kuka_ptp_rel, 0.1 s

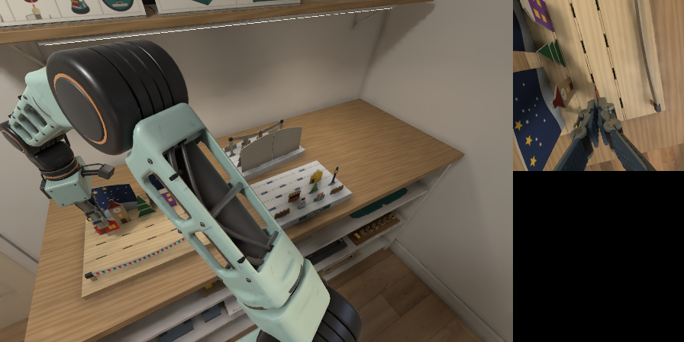R joints -27 37 8 82 -6 61 -53, 509 305 118, 0 1 -100, -100 1 0, 2. Torso joints 344. Base. Head -27 43. Camera -6 98 636, 66 -33 -68, -45 -89 0

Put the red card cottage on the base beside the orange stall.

PTP_REL {A1 2.15, A2 -2.06, A3 0.01, A4 3.47, A5 0.23, A6 -1.42, A7 -1.98}
GRIP(0.0)
